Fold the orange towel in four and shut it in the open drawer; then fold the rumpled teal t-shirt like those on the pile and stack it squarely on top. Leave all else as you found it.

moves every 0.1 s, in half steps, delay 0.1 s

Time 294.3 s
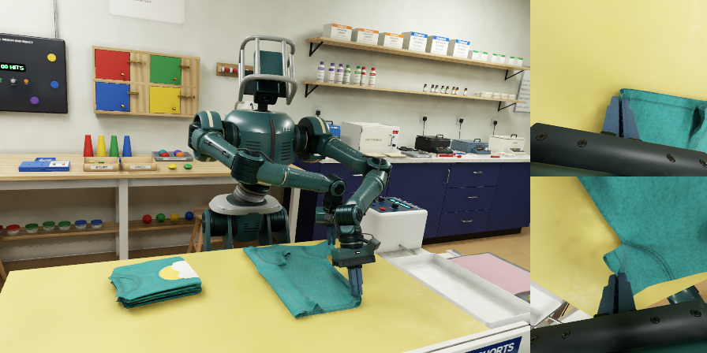C514 R566626554514598515402512513003e486559520 L573636487518594471405509470002e599565565

R460466484504500490500 L486488495503500494500
R456472483504500490500 L486490495503500494500
R454476484504500490500 L486490495503500491500
R454480484504498490500 L486492495503500491500
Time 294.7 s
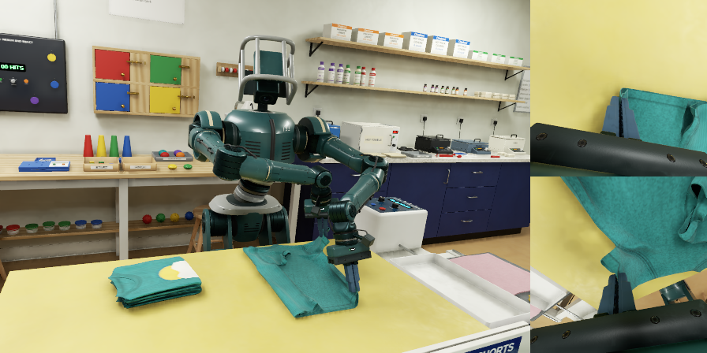C514 R557619551522596518403520514003e473557514 L570634486523593472406514470002e595563562

R451484481504500490500 L484492493503500494500
R450488480504500490500 L484494493503500494500
R450492480504500490500 L483496495503500491500
R449496481504500490500 L483500495503500491500
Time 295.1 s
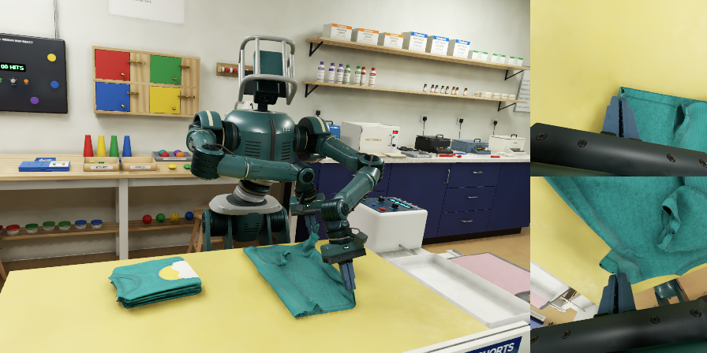C514 R547616547528594521404526514003e461557511 L567632485527593474406519470002e591562560

R449502481505500489500 L483500495503500494500
R449508481504500490500 L484502493503500494500
R450510483504500490500 L484504493501500493500
R450512483504500490500 L484504496503500491500
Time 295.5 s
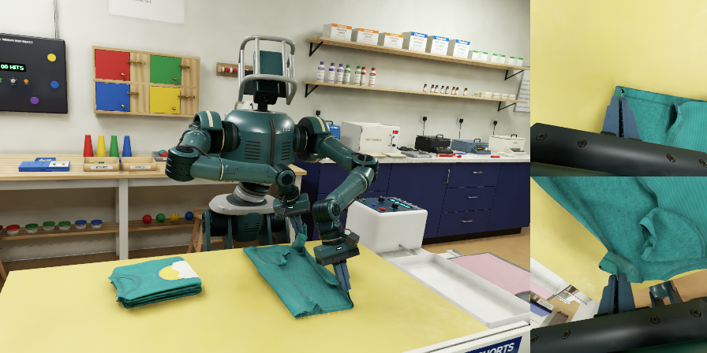C514 R535617542537590524407534515003e440560510 L563632483533591476408525471002e584563557

R453516483504500490500 L484504496503500491500
R456520483504500490500 L486506495504500493500
R456526483505500489500 L486510495504500493500
R459534485505500489500 L486512495503500491500
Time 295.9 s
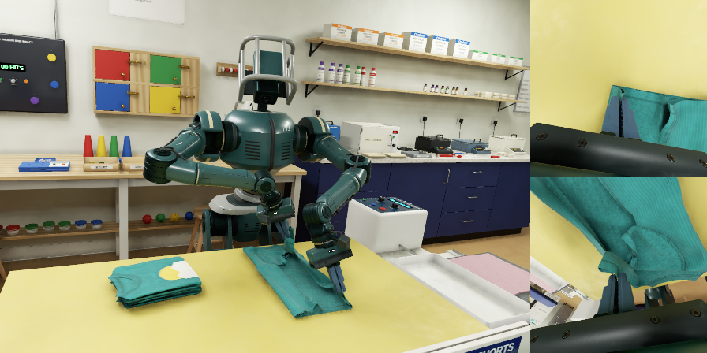C514 R525620538544586526410541516003e425564514 L560633482538590478409531471002e577564554

R463538487505500489500 L489512495503500491500
R467540488505500489500 L491514495501500493500
R473544488504500487500e462516522 L491516497501500493500
R481546493504500487500 L491516497503500491500
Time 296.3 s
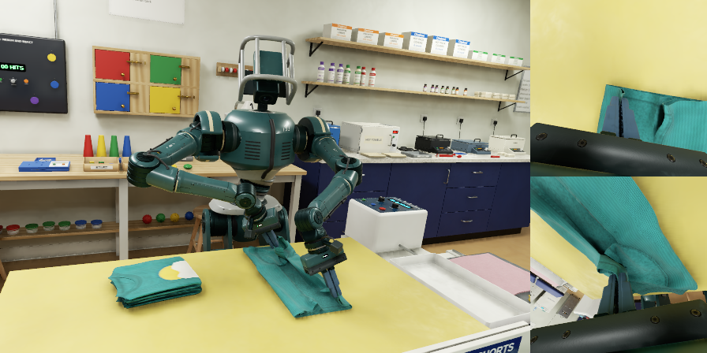C514 R517628536550581530413547517003e416567518 L558636481542588480411536472002e572565553

R487544496503500489500 L496516499504500493500
R491536497503502491500 L497512500503500494500
R497524497503500494500 L497508500501500496500
R500510500 L500504500
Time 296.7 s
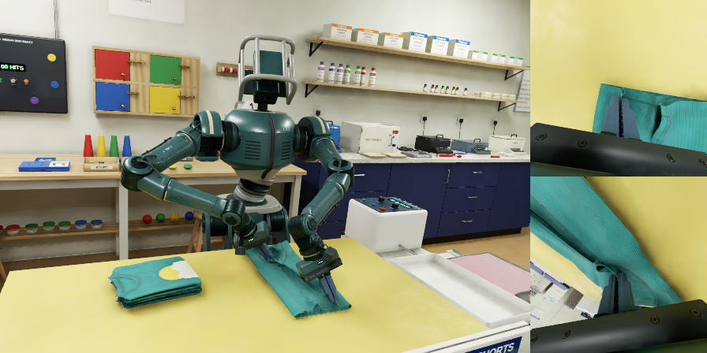C514 R514638534557576532418554519003e411572522 L556639481547586482413542473002e565568553

hold
hold
hold
hold
R500498500500500500510 L500496500500500500510
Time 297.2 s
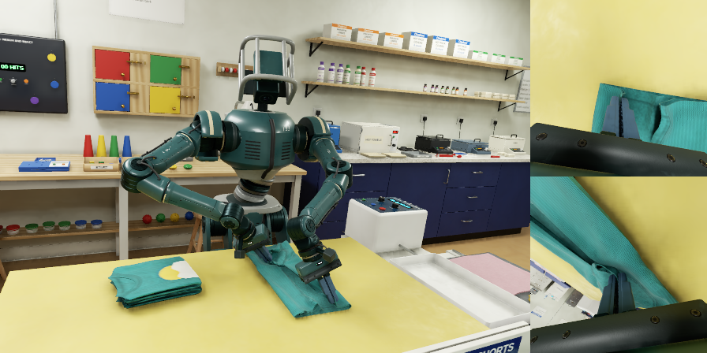C514 R514638534557575532418554519003e411573522 L556640481548586482413542473002e565568553

R496492499500500500524 L499490499500500500523
R486476495499500501500 L491478497
R474462489496498504517 L486466497499500504519
R472454492489494512500 L486456500497500514500
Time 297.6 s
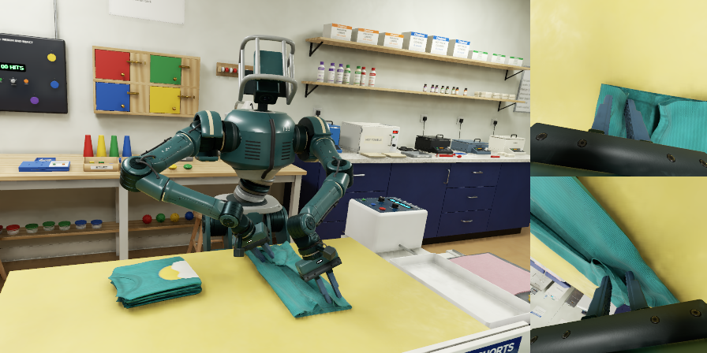C514 R513636534557576532418554519027e410571522 L556637480548586482413542473025e565566552

R474452495482490519509 L492452506495500523511
R477452498479488522500 L495450514494498527500
R479456499479488522507 L495452520495498526507
R482460499482486519500 L498454526499502521500
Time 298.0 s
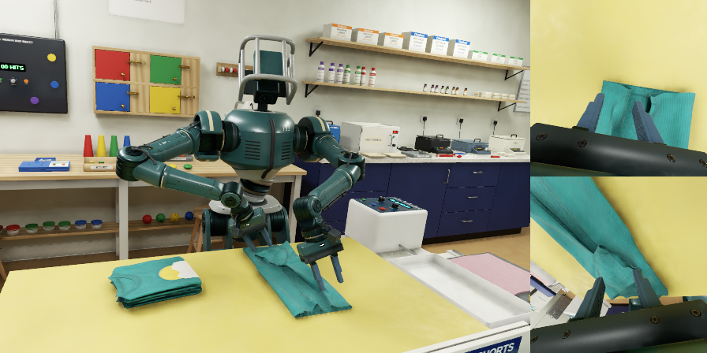C514 R506624533544587525410544506049e409561521 L553626482532592478408526471049e580559554

R483462498485486513506 L502458532503504514506
R484464499486486512500 L507462542505504513500
R483466500488484513506 L511464552506504511506
R484466502489484512500e511466491 L517464560506504511500
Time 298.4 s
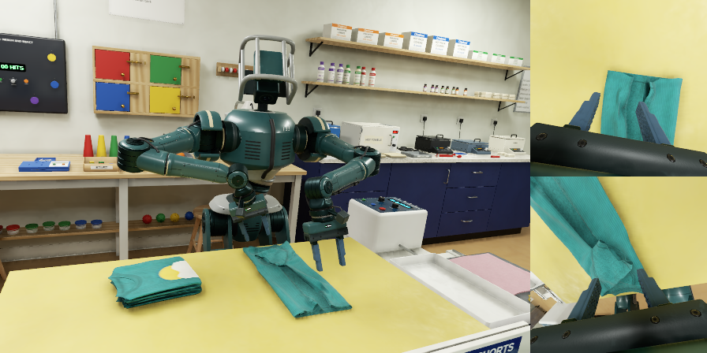C514 R502616532532593518406534491061e411556519 L554617491521596479405515474061e592554560

R484468499487484510507e508470494 L518468567506504511507
R484470499487484510500e508474494 L517468572506506511500
R486470500487486510506e511478494 L516466573506506511506
R486472500489486512500e513478493 L513470573507504513500e555496544
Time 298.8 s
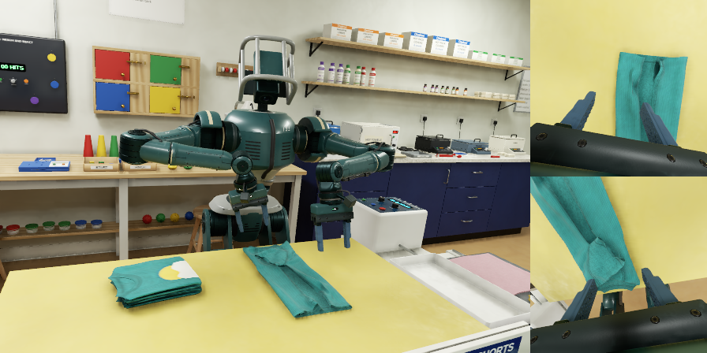C514 R499609532522597512406525477074e412550518 L557609505512598482403508478074e606551569

R487472499489484512505 L509472572507504513505e546500544
R489472500489484512500 L502474571507506510500
R489472500490484510500 L496470565507506507500
R489474500493482507500 L492472564509508503500
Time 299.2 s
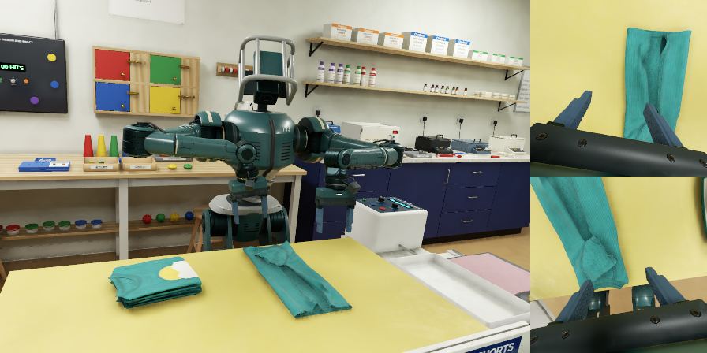C514 R496603532513599506407514465081e415545517 L558603521503599486402501482081e614550578

R490474502496480507504 L490474562510510501504
R490474502496480507500 L490476565510510501500
R492476500496480507500 L489476567507510501500
R493476502497480506500 L486476567507510501500
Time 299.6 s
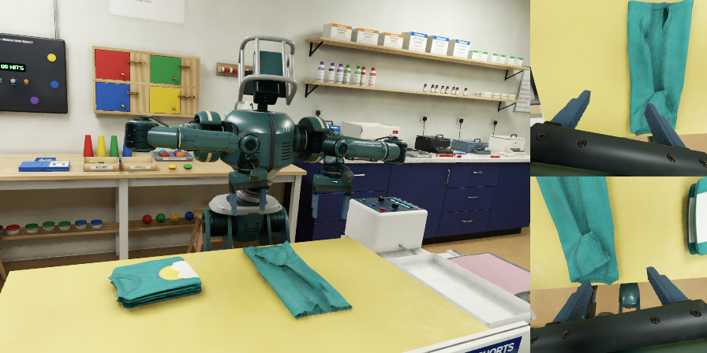C514 R494597533507600503413508451085e416541516 L556597535501600492401500489085e618548582

R493478502497482506504 L485478568508510500504
R493478502496482507500 L482478565508508500500
R493480502496482507500 L483482561508508500500
R496486502497488506500 L487486546507506501500
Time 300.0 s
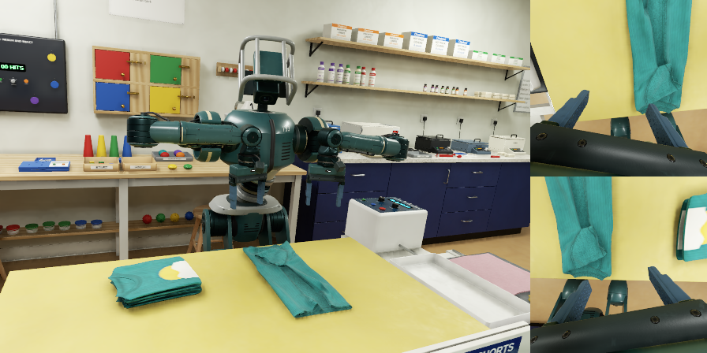C514 R493592533502600501421502439089e418538516 L552592550501600497400500496089e619546584

R497492500497492503500 L491492530504504501500
L495496514
hold
R500500500
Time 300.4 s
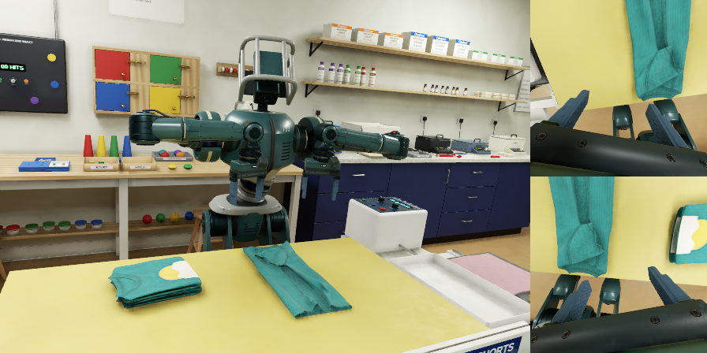C514 R492590533500600499424500435089e419538516 L551590555500600500400500499089e619545585

hold
hold
B496495500
B490489500
B487486500
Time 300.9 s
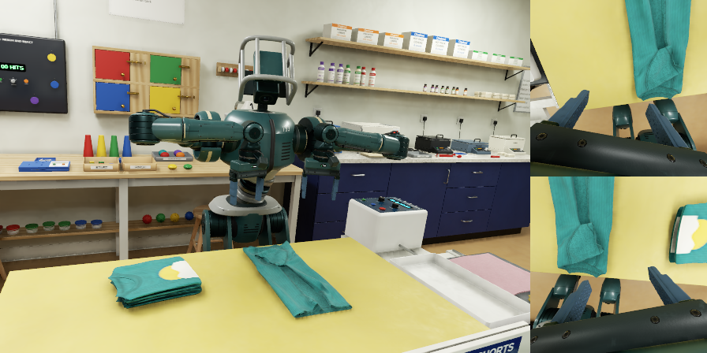C514 R491590534500600500424500435089e416538517 L550590556500600500400500499089e617545586

B490489500
hold
hold
hold
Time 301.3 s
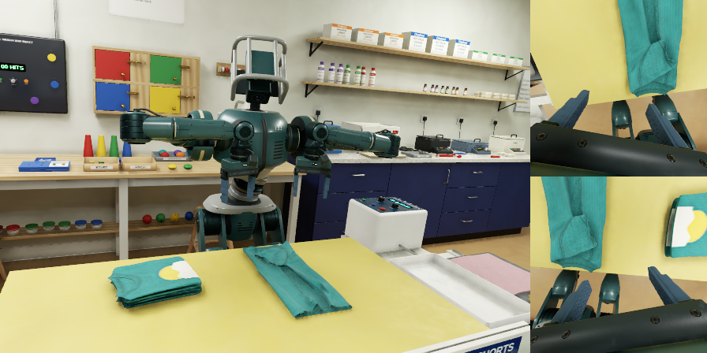C514 R486590536500600500424500435089e412538518 L544590558500600500400500499089e613545587

hold
hold
hold
R503504500500504500500 L500504500500496500500
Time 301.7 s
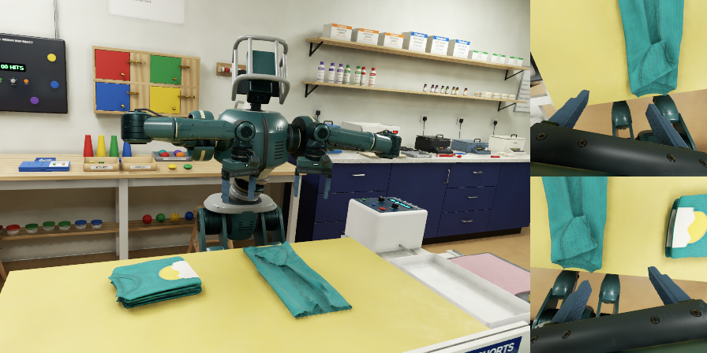C514 R486590536500600500424500435089e413538518 L545590558500600500400500499089e613545587

R503506503501512499495 L500508500500488503495
R506512503503520497500 L497512500502480504500
R509518505506528497489 L496518502502472504492
R510522507506532497500 L496522502502466504500
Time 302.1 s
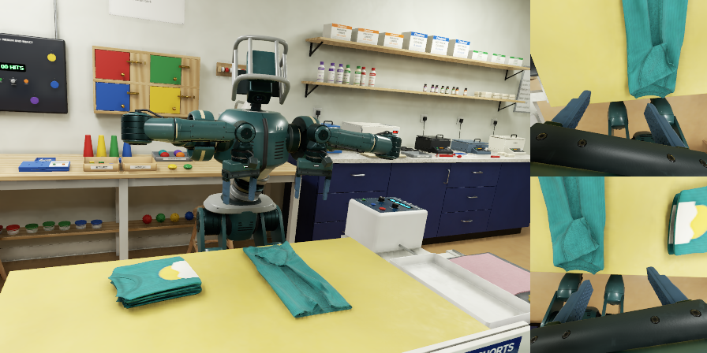C514 R487592536501600501419501441084e413538518 L544592558498600500400498490084e614546587

R510522507506534497495 L496524502502466507495
R510522510506536497500 L494524503502466507500
R510524510504536496495 L494524503502464507494
R509526508503534497500 L494524503502464507500
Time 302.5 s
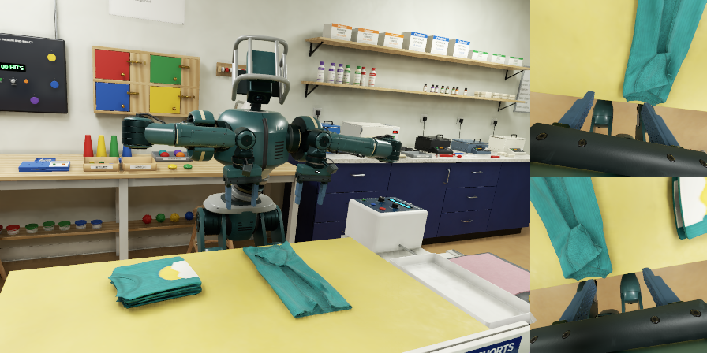C514 R489597538504600505407505464073e413541517 L543597558494600501406495465074e615550589

R507524510506534497494 L493524504503466506495
R509524511506534497500e499508499 L493524504502466504500
R509526511506536497495e501508499 L492526503500466506495
R509524511504534496500e503510500 L492526503502466507500
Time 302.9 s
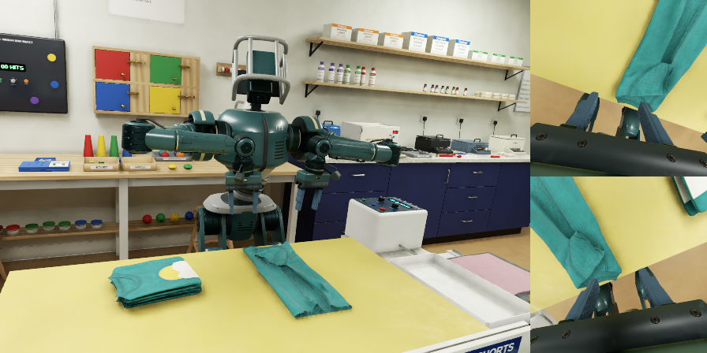C514 R491603540508599507401509494058e414544517 L542603559490599500421491439058e616554591

R509526511506534497494 L492526506502464507494
R506526511506536497500 L492526506502464507500
R506526511504536496495 L492528506502466507495
R507528513504534496500 L492528506503466506500e500514506
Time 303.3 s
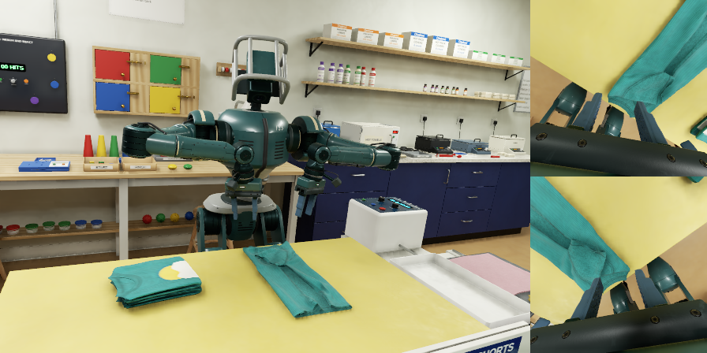C514 R493608542513599508403511521047e414548517 L540609560485599498441489420047e616558593

R507528513506534497495 L492528506502466504495e503510506
R506528511506534497500 L489528506500466506500
R507526513506534497497 L489528506502466507497
R506528514507536496500 L490528507503466508500
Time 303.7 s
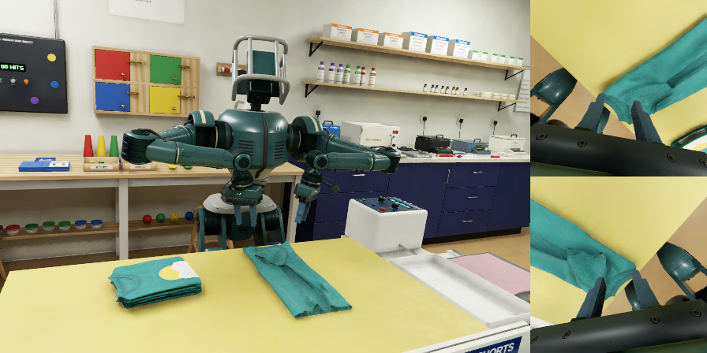C514 R494615545517598508412512545038e414553517 L538615561482598494464488408039e617561594

R506528514507534496500 L490528507503466508500
R506528514510534496500 L489528509504466510500
R506530517513534495500 L487530510506466511500
R503530517513532495500 L486530512506468511500
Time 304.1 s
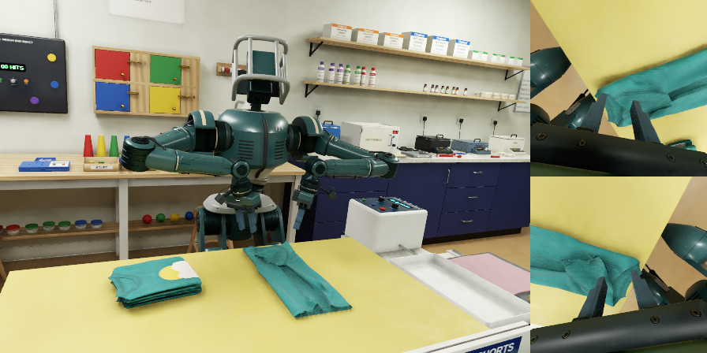C514 R496621548523597509427510567038e413559518 L535621563477597492490490401039e617567597

R503530520511532494500e490522507 L485530513505468513500
R502532521511532494500 L483532515506468514500
R503532523513532495500 L483532515506468514500
R501530523513532495500 L485532513506468511500
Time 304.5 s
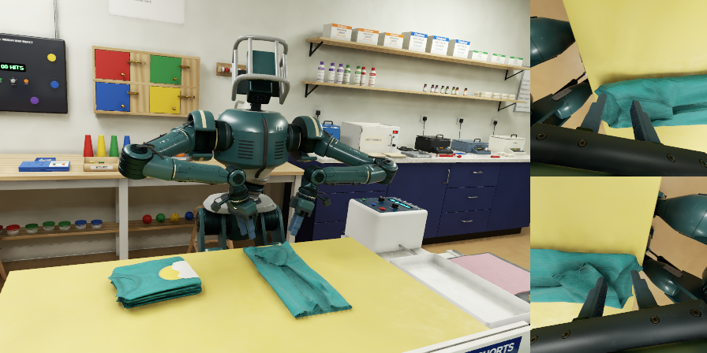C514 R496627552528595512443507582038e411563519 L532627566471595491512494401039e617572601

R502528521511530494500 L485530513504470510500
R502522516510522496500 L487522510503478508500
R502514510506512497500 L492514506503486506500
R500506503501506499500
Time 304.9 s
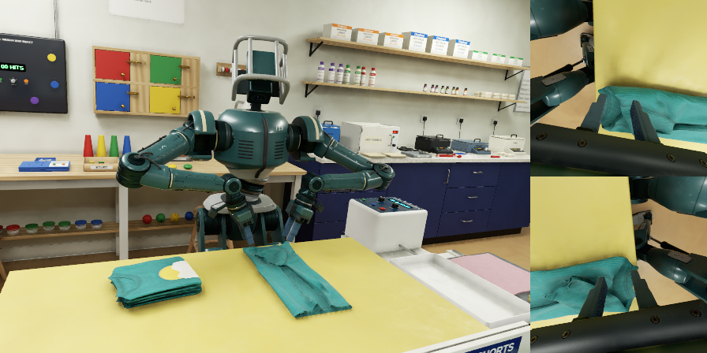C514 R497633556535593514463500593038e408570522 L529633569465593487534500406039e617578605

L499502501
hold
hold
R499512501 L497512503
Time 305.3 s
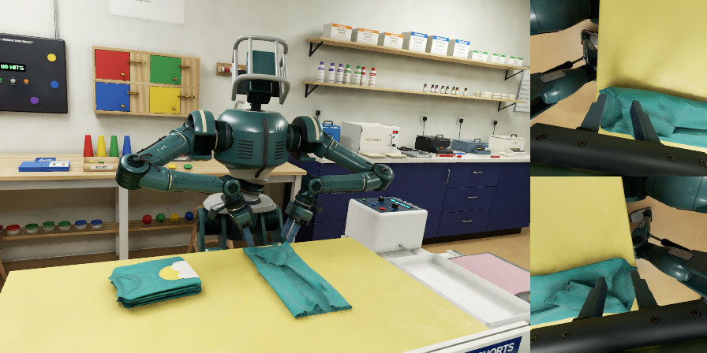C514 R496634557535593513465500593038e408570522 L528634569465593487535500406039e617578605

R497524503500500500503 L494524506
R499528504 L493530507499500501500
R497526506 L494530506
R497516503 L499518504
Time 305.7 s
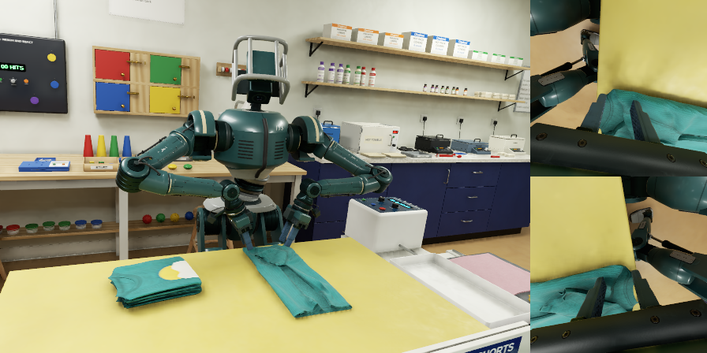C514 R496639558535593513464500593041e408573523 L527640570465593486535500407039e616582607

hold
L500500500
R500500500
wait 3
R500502500 L500502500
hold
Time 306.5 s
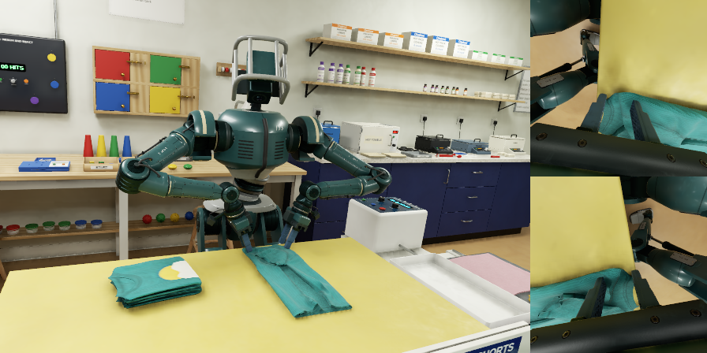C514 R496640558535593513465500593041e408574523 L527641570465593486535500406039e616582607

R501504501 L497504500
R503504500 L497504500
L500504500
R500502500 L500506500
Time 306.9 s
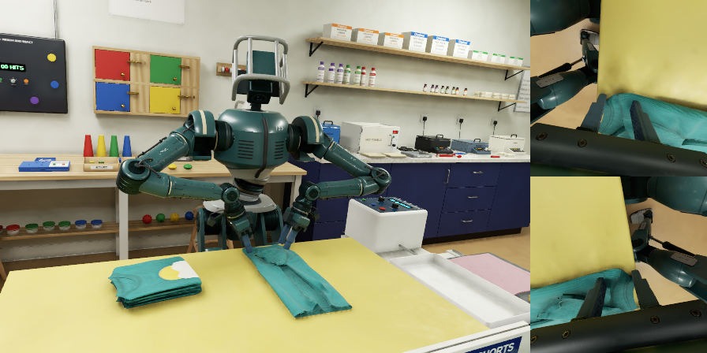C514 R496641558535593513464500593041e408574523 L527641570465592486535499406039e615583607

R501504501
L500504500
R501502499501500501492 L501504499501500499495
R501502496 L501504496
R503502494500500500486 L503504494501500501490
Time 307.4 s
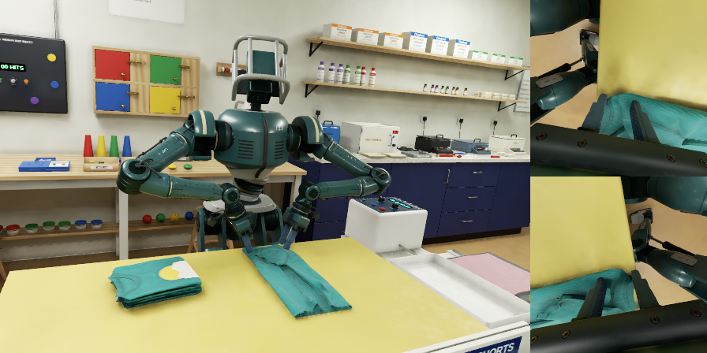C514 R496641557535593513465500593033e409574523 L527641570465593486535499406034e615583606

R503502494 L503504494
R501502493501500501494 L503504494501500499490
R501502493 L504504493501500499490
R503504494500500500490 L503506494501500501492
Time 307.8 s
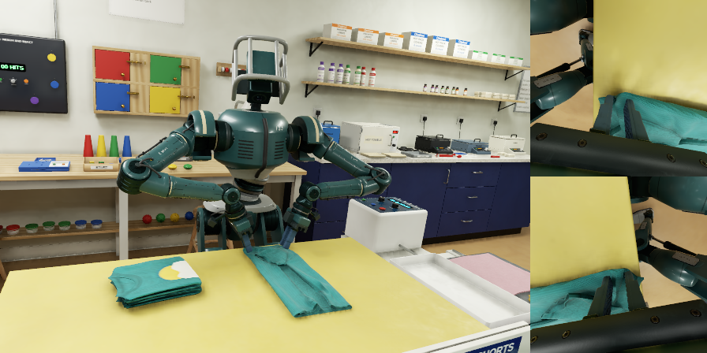C514 R497641556535593514464500593021e409574523 L527641569465593487535500406017e615582606

R503504494500500500490 L503506494
R503504494500500500495 L503504494501500499496
R501504493 L504504493
R501504493501500501495 L503506491
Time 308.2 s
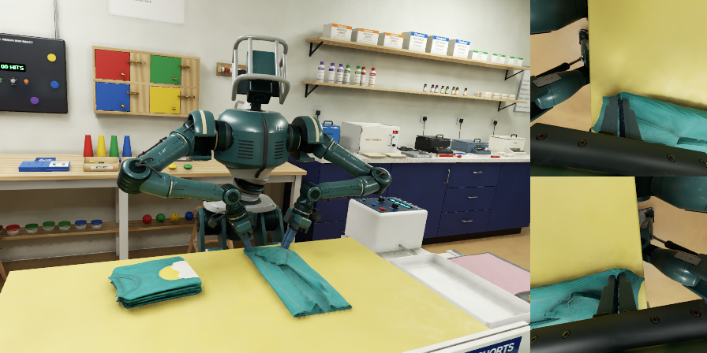C514 R497641555535593513464500593004e409574523 L528641568465593487535500406005e615582606

R503504491 L504506493
L504504493
hold
hold
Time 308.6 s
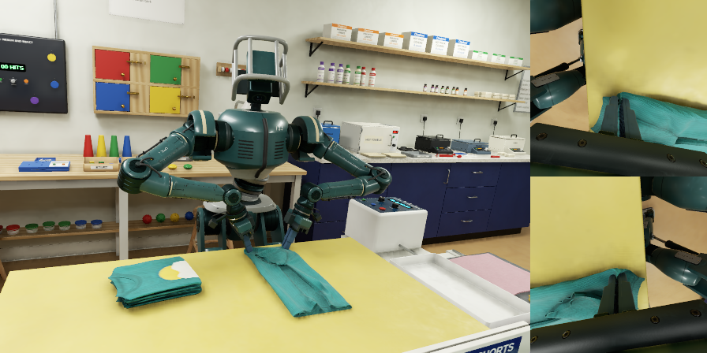C514 R498641554535593514464500593002e409573523 L528641566465593487535500406005e615582605

hold
R499498499 L501498499
R499488499 L503488497500498500500
R499472499 L504470496501498501495
R499458499501500501500 L506456494
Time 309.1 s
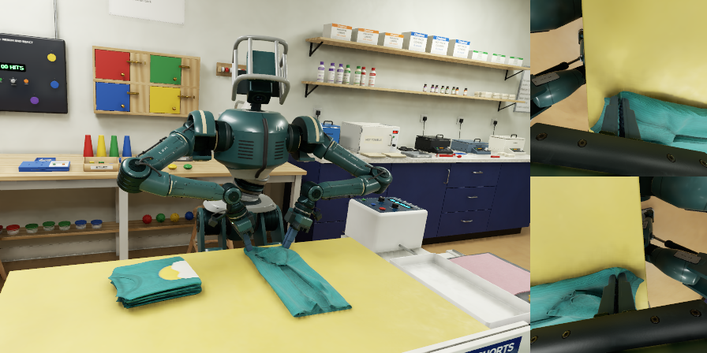C514 R498638554535593514465500594002e409572522 L529638566465593487536501407004e616580605

R498450496503500503500 L504448493504500501500
R500448492504500501500 L504446493
R501446490506500503500 L504446493506500503500
R504446490506500503500 L504448493507500501500
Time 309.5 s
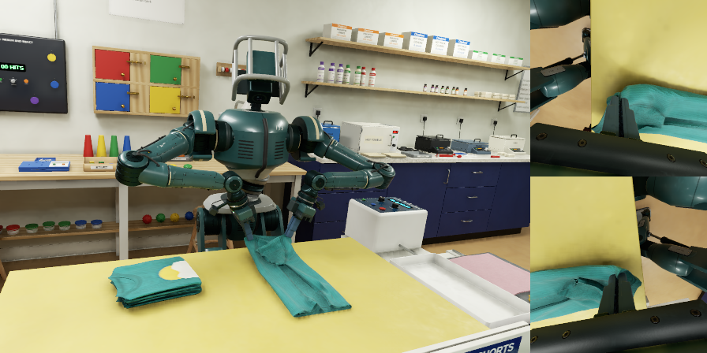C514 R498626552533593516465496594002e408566521 L530626564463593490536504407003e617575603

R504446490506500503500e503464491 L505446491506500503500
R501448490504500501500 L504446493504500501500
R503446491504500501500 L504446493504500501500
R503448491506500503500 L501446493506500503500
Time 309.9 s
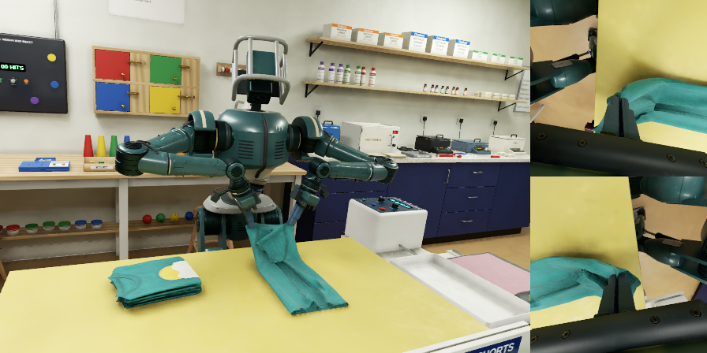C514 R498616551532593519465493593002e408560520 L531616563463592493536507407003e618570601

R503448491506500503500 L503448491506500503500e501468487
R503446491506500503500 L504446493506500503500
R503448491504500501500 L504448493504500501500
R504454493504498501500 L504452493504500501500
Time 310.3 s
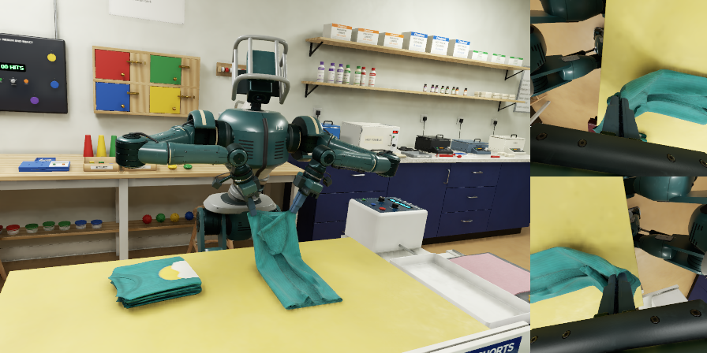C514 R499602549531592523465488593002e408553519 L531603561461592497536512407003e618563598

R503466494504500501500 L503466494504500501500
R501478496 L501478496
R500490497 L500490497
R500496500
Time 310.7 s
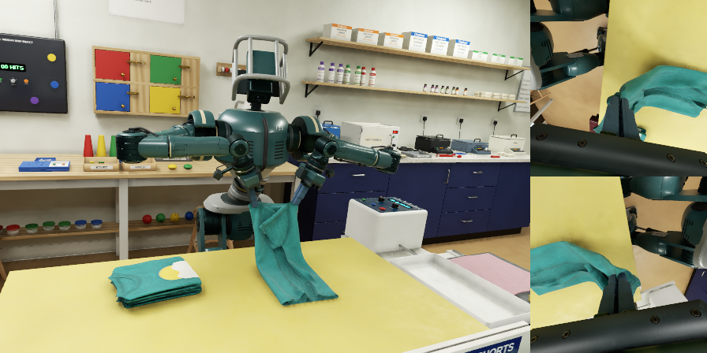C514 R499597548530592525465487593002e409551519 L532597560460592498536514408003e618560597

hold
hold
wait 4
R499486501501498501500 L499484501503500500500
R499470501 L500468503
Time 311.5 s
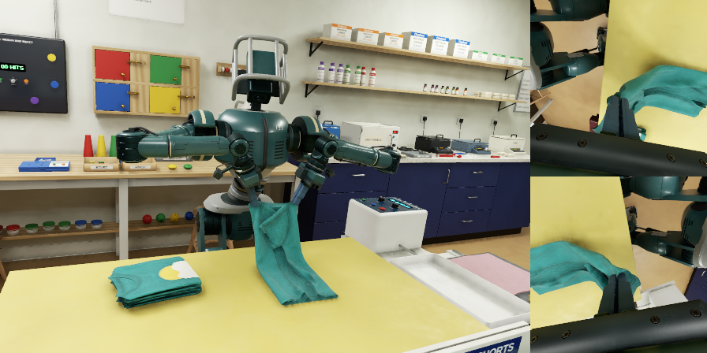C514 R499597548530592525465487593002e409551519 L532597560460592498535514408003e618560597

R499454501504500501500 L499452504503500500500
R497446503 L499446504504500501500
R499460501504500501500 L499460501506502503500
R503484497506498503500e503490497 L501484496506502503500
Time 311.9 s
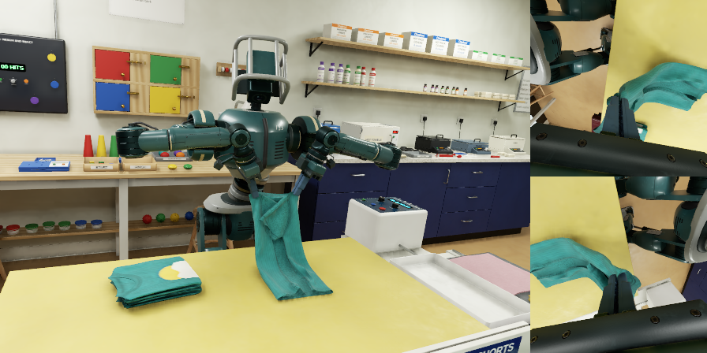C514 R499587548530592527465484592002e409547519 L531587561460592501535517408003e617555594

R508516483507498501500e507502498 L507516481506500503500
R512540467507500501500e506520497 L512540467506500503500
R515546461509500503500 L513544460507500501500
R515540461507500504500 L513540460507500501500
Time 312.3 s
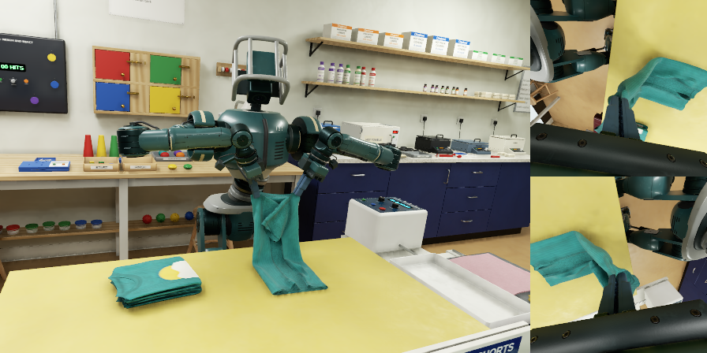C514 R501591544528590532465479591002e411550518 L533591556458591506534521408003e617559593

R515536461506500503500 L515538461507500504500
R513532463506500503500 L515532464507500504500
R509524473506500503500 L512522473
R507514481 L507514481503498500500
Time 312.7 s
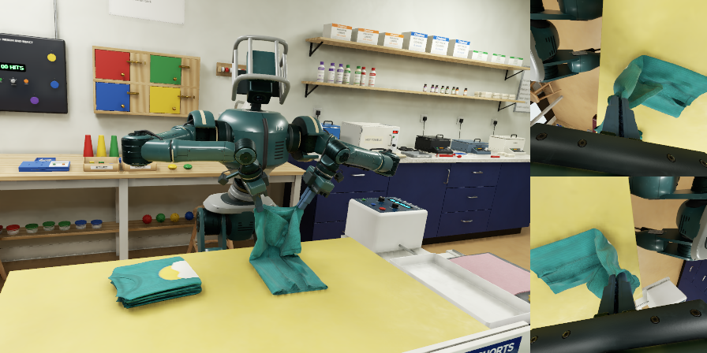C514 R504599535526589537465473590002e415554516 L536599548456589511533527410003e615563592

L503506491
L501502499
R500500500
hold
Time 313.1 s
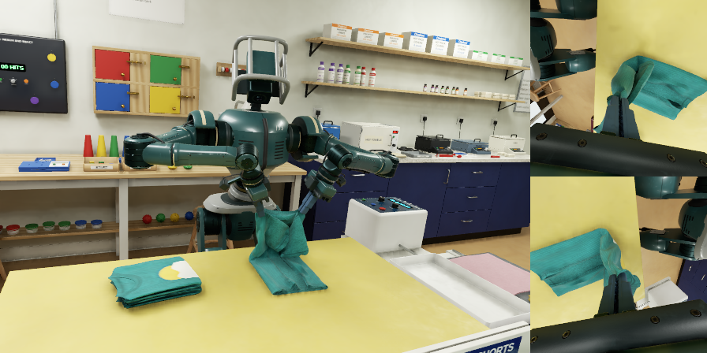C514 R505600534525589537465472590002e415554516 L537600546456589511534528410003e615563591

hold
hold
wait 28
R503500491503502500500 L503500491501500501500
R507502479504502501500 L508502480504500501500
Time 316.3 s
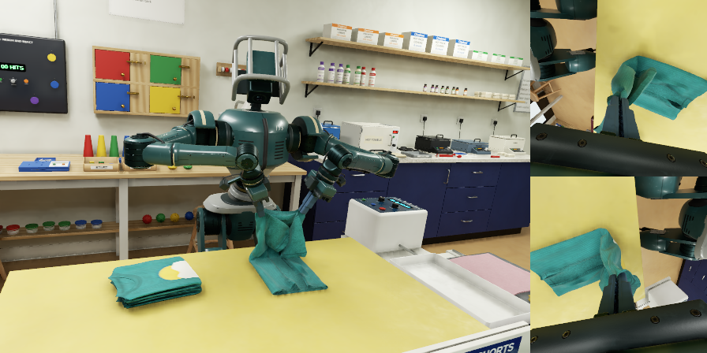C514 R505600533526589538466472590002e415554516 L537600546456589511534528410003e615563591

R513506460506500503500 L513506463507502501500
R520512447509500503500 L519512449509502503500
R521518443511502503500 L520516442510500504500
R521522440511502505500 L520522442510500504500
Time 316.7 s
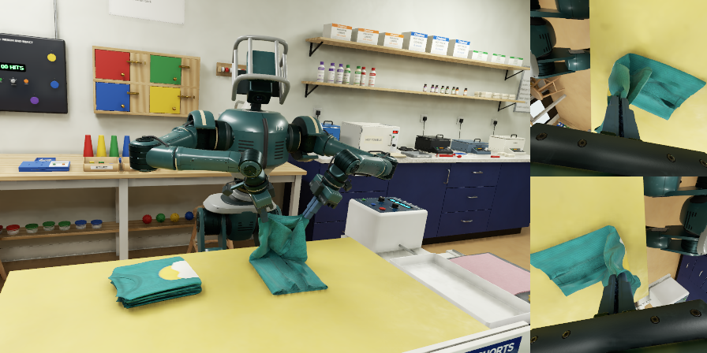C514 R508602525524587542467467588002e419555515 L540602537454587516533534412003e612564587

R520528442511500505500 L520530444510500504500
R520536444511500505500 L520536447513500504500
R519542449510500504500 L517540450513500504500
R517546450510500504500 L516544452510498504500
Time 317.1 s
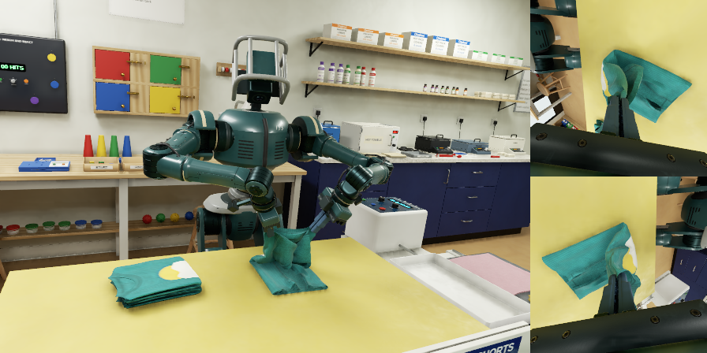C514 R513610511521583551468456584002e432561513 L545610524451583525531544416003e604568578

R516550454510500504500 L515550456509498503500
R515554459510500504500 L516554460509500503500
R513558463509500503500 L513558463509500503500
R512560464506502503500 L511560466509500503500
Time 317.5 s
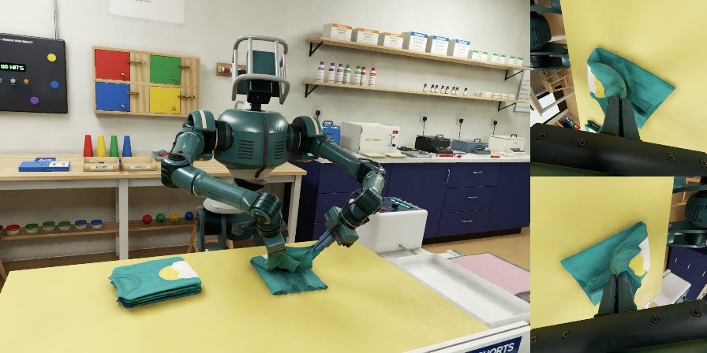C514 R516621502519580558469449580002e445567513 L548621515448580530530550419003e594571571

R509560470507502504500 L508560474509500503500
R507556476507500504500 L507556479509500503500
R504544484504500501500 L505544486
R503528491501500501500 L503528491503498500500
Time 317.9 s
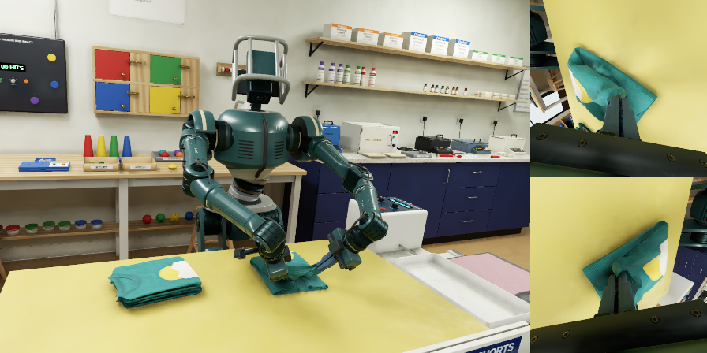C514 R518633497517577562471444578002e459572517 L549633510447577535529555422003e582575564

R501514496501500501500 L503514497
hold
hold
hold
